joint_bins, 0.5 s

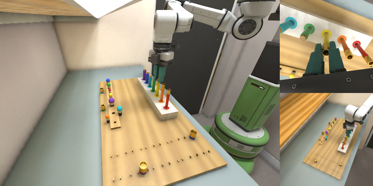R joints 45 105 -98 121 99 -76 44, 799 51 1061, 0 0 -100, -50 87 0, 15. Torso joints 467. Camera 1030 531 1293, -24 -83 -51, -96 28 1

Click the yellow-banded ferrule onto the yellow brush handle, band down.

127 128 122 129 125 133 129 82 128
